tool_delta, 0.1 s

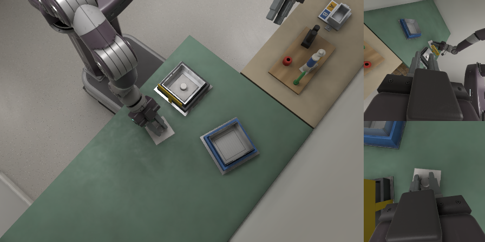R -52 1285 323, 54 71 -46, -65 0 -76, 25. L 303 1018 606, -44 47 -76, -84 -53 15, 22. Base. Camera 1314, 2 96 26, 100 -2 0

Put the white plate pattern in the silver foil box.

R500500500500500500494 L500500500 B500500500
